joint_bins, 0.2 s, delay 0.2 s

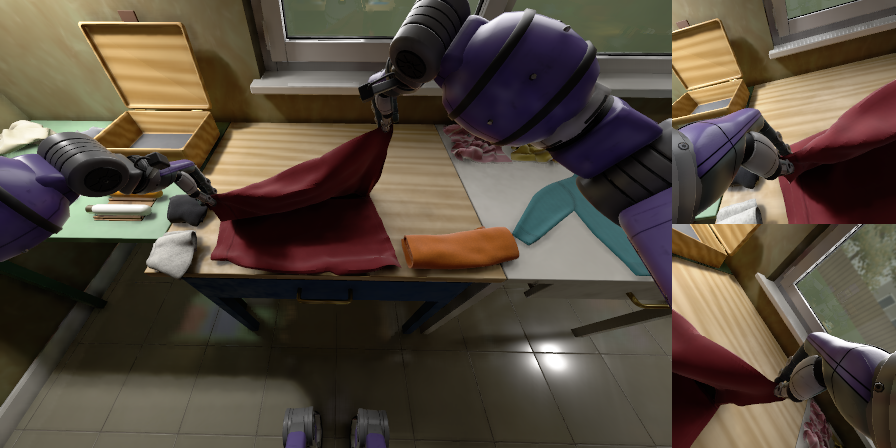R joints 105 32 -68 97 42 -82 35, 633 -103 1042, 20 -22 -96, 94 31 12, 0, tips 15 39 125, 21 52 126, 3 52 126, -13 48 122. L joints 75 73 -57 109 60 -50 58, 533 294 913, 3 -33 -94, -98 -20 4, 0, tips 15 -38 125, 23 -51 126, 3 -50 126, -13 -47 122. Torso joints 423. Base. Head 0 53. Camera 165 1 1297, 61 0 -80, 0 -100 0

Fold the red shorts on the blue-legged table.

111 143 128 157 106 133 150 0 128 128 128 128 128 128 128 128 128 128 128 128 113 137 128 141 90 143 153 1 128 128 128 128 128 128 128 128 128 128 128 128 128 128 128 128 128 128
